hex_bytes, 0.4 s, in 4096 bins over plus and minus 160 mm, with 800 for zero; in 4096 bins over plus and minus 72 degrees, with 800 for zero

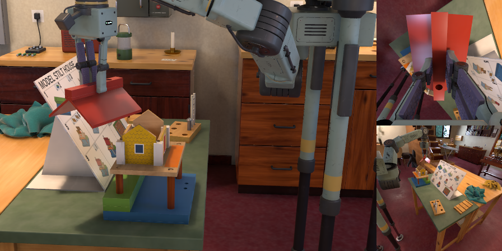R -183 220 980, 0 100 0, -83 0 56, 19. Base. Camera 510, 0 30 95, 100 -1 0

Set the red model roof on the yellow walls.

6BE74B749803807B87EB8800800800
